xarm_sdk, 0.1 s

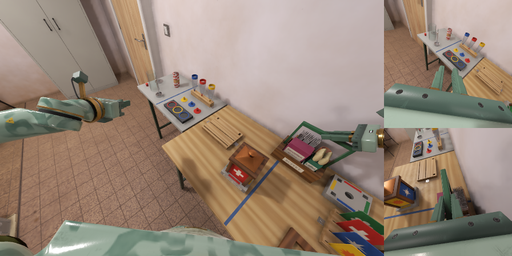R 497 -504 220, 54 55 -64, 71 -71 -1, 15. L 486 302 330, 87 -8 -49, -10 -100 0, 19. Base. Head 6 49. Camera 125 8 630, 66 7 -75, 10 -100 0
right.set_servo_cartesian([496.9, -504.5, 219.8, -179.1, -50.4, 44.2])
right.set_gripper_position(117)
left.set_servo_cartesian([485.9, 302.3, 330.4, 179.8, -60.8, -5.4])
left.set_gripper_position(149)
base.move(0.0, 0.0, 0.0)
head.move(5.7, 48.8)

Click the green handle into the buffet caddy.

right.set_servo_cartesian([497.2, -504.5, 214.1, -179.1, -50.3, 44.2])
right.set_gripper_position(0)
left.set_servo_cartesian([485.9, 302.2, 330.4, 179.8, -60.8, -5.4])
base.move(-0.1, 0.1, 0.0)
